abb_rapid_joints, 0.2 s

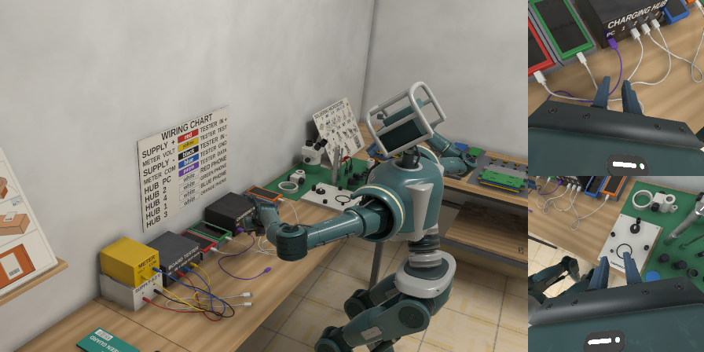R joints 116 119 -82 130 -64 82 -20, 292 -390 259, 54 40 -74, 59 -81 -1, 26. L joints 91 69 -104 117 -103 38 12, 491 213 89, 49 -43 -75, -66 -75 0, 22. Torso joints 295. Base. Camera -373 1605 1087, 46 -78 -43, -85 -53 4
T_ROB_R: MoveAbsJ [115.7,119.4,-82.0,129.9,-63.7,82.2,-19.7], vmax, fine, tool0;
T_ROB_R: g_MoveTo 26.0;
T_ROB_L: MoveAbsJ [90.9,68.9,-103.7,117.1,-103.5,37.9,11.8], vmax, fine, tool0;
T_ROB_L: g_MoveTo 21.8;
Set_torso [295.3];
Set_base [0.0,0.0,0.0];

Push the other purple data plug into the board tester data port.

T_ROB_L: MoveAbsJ [90.3,73.1,-102.2,112.9,-79.1,40.0,-22.9], vmax, fine, tool0;
